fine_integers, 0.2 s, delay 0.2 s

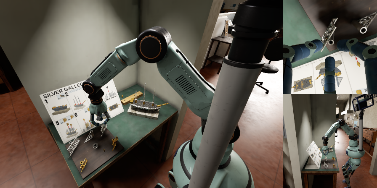R 458 257 98, -2 -1 -100, 82 57 -2, 27, tips 0 -22 146, 18 11 146, -18 11 146. Base. Camera -75 465 705, 58 -56 -60, -67 -74 5
45834,25709,9763,-14557,-27679,315,2681,0,-2177,14596,1824,1092,14629,-1826,1072,14611,0,0,0

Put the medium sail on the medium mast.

45910,25647,8937,-14588,-27671,266,2741,0,-2185,14596,1855,1123,14618,-1829,1082,14606,-1,-1,0
